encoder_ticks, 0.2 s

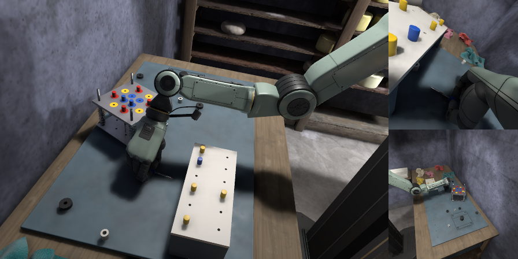R joints -7 34 61 34 -81 -69, 687 200 892, -1 0 -100, 25 97 0, 0, tips 22 40 128, 25 67 130, 8 53 87, -13 49 77. Torso joints 732. Base. Camera 547 664 1493, 5 -75 -66, -98 -17 12
1965,2433,2740,2440,1125,1259,0,22,40,128,25,67,130,8,53,87,-13,49,77,732,0,0,2048

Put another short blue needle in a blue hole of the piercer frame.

1965,2433,2763,2439,1107,1272,0,23,44,127,25,64,129,8,53,83,-13,49,73,732,0,0,2048
